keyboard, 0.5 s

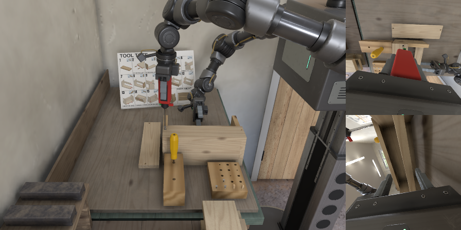R 126 644 1031, 0 9 -100, -1 100 9, 62. L -25 430 884, -3 100 1, 18 0 98, 42. Base. Camera 741, 0 51 86, 100 -1 0

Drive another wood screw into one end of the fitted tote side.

L> f2 x10
